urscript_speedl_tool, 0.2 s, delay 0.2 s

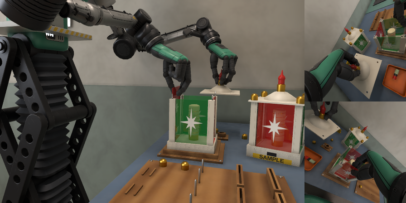R 72 58 697, 5 100 -2, 95 -5 -31, 0, tips 15 39 124, 23 52 125, 6 52 125, -10 43 56, -22 42 50. L 241 36 862, 0 100 2, -53 -1 85, 12, tips 15 -32 124, 23 -58 126, 6 -60 125, -10 -43 56, -22 -42 51. Base. Camera 1028, 0 13 99, 100 0 0

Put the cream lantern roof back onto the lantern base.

speedl(in_tool([0.001, 0.001, 0.021, 0.00, 0.00, 0.00]), a=5) # right
rq_move(255) # right
set_thumb([0.000, 0.000, 0.000]) # right
set_index([0.000, 0.000, 0.000]) # right
set_middle([0.000, 0.000, 0.000]) # right
set_ring([0.000, 0.000, 0.000]) # right
set_little([0.000, 0.000, 0.000]) # right
speedl(in_tool([0.000, 0.000, 0.000, 0.00, 0.00, 0.00]), a=5) # left
rq_move(255) # left
set_thumb([0.000, 0.000, 0.000]) # left
set_index([0.000, 0.000, 0.000]) # left
set_middle([0.000, 0.000, 0.000]) # left
set_ring([0.000, 0.000, 0.000]) # left
set_little([0.000, 0.000, 0.000]) # left
set_base([0.000, 0.000, 0.00])
